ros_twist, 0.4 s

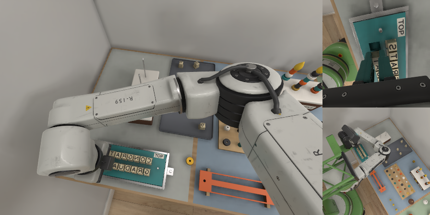R 515 383 850, 0 1 -100, 100 1 0, 15. Base. Head 11 64. Camera 503 207 1351, 43 8 -90, 19 -98 0

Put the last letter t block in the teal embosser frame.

twist: {linear: {x: 0.000, y: 0.001, z: -0.007}, angular: {x: 0.00, y: 0.00, z: 0.00}}
gripper: {position: 0.008}
cmd_vel: {linear: {x: 0.000, y: 0.000}, angular: {z: 0.000}}
head: {pan: 0.00, tilt: 0.00}
